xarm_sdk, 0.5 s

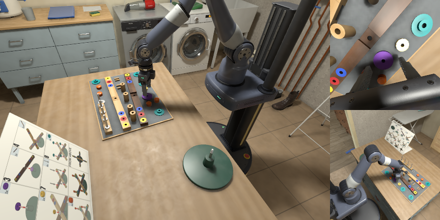R 523 -76 57, -1 0 -100, -53 -85 0, 68. Base. Camera 718 700 636, -27 -69 -67, -94 34 2
arm.set_servo_cartesian([523.4, -75.9, 56.7, 179.8, 0.3, -31.9])
arm.set_gripper_position(522)
base.move(0.0, 0.0, 0.0)

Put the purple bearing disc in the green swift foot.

arm.set_servo_cartesian([524.5, -73.0, 34.6, 179.8, 0.3, -31.9])
base.move(0.1, -0.2, 0.0)
